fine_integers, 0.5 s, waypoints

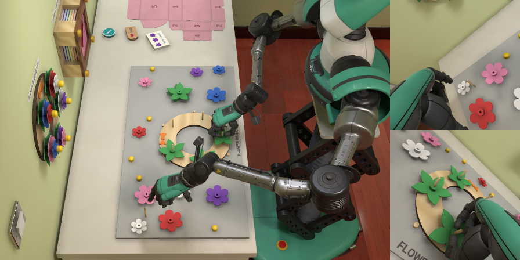R 373 16 35, 2 2 -100, 99 12 2, 5, tips 18 31 107, 18 59 107, 7 43 69, -10 41 61, -21 40 56. L 553 348 145, 0 1 -100, -100 -1 0, 72, tips 15 12 123, 15 -105 124, 6 -44 75, -10 -40 66, -21 -39 60. Base. Camera 521 1194 1491, -3 -64 -77, -100 1 2
37340,1573,3527,-20838,-23492,-463,485,1775,3134,10689,1825,5909,10741,651,4328,6889,-978,4080,6131,-2106,3955,5564,55254,34759,14504,-22279,22112,76,7187,1510,1228,12299,1512,-10547,12366,612,-4370,7460,-983,-4001,6615,-2093,-3867,5976,0,0,0

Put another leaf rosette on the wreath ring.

37540,1570,1927,-20240,-24039,-773,365,1737,3173,10659,1843,5756,10669,651,4326,7113,-974,4077,6358,-2114,3946,5747,55289,34671,14494,-22310,22147,82,7155,1510,1201,12308,1502,-10571,12415,633,-4322,7454,-1039,-4023,6609,-2088,-3839,6050,0,-7,0
